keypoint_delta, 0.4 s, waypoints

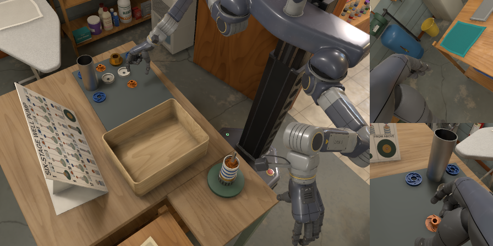R -159 997 988, -7 90 -42, -99 1 17, 43, tips 15 7 124, 15 86 126, 7 44 74, -10 40 66, -22 39 60. L 304 796 274, 0 100 0, -21 0 98, 96, tips 15 12 123, 21 -106 124, 4 -106 125, -13 -107 122, -28 -104 102. Base. Camera 1126, 4 81 58, 100 -5 0

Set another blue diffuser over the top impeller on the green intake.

R360526551495500500503500499t500500500i500500500m500500500r500500500l500500500 L499500500 B500500500
